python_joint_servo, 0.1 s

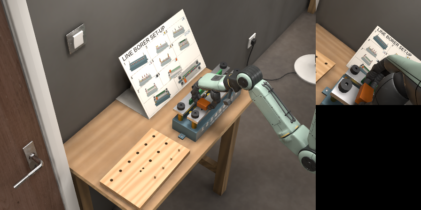R joints 17 -11 132 6 -76 -7, 496 -88 162, 15 -3 -99, 98 -16 15, 39, tips 20 27 148, 31 85 150, 8 85 150, -14 51 68. Torso joints 721. Base. Camera 71 1035 1426, 33 -59 -73, -87 -49 0
arm.servo_j([0.305, -0.193, 2.301, 0.103, -1.318, -0.126])
arm.gripper.move(0.039)
arm.move_thumb(0.020, 0.027, 0.148)
arm.move_index(0.031, 0.085, 0.150)
arm.move_middle(0.008, 0.085, 0.150)
arm.move_ring(-0.014, 0.051, 0.068)
torso.move(0.721)
base.move(0.000, 0.000, 0.000)

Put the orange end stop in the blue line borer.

arm.servo_j([0.323, -0.174, 2.286, 0.132, -1.350, -0.137])
arm.gripper.move(0.025)
arm.move_thumb(0.020, 0.040, 0.145)
arm.move_index(0.030, 0.079, 0.149)
arm.move_middle(0.008, 0.078, 0.148)
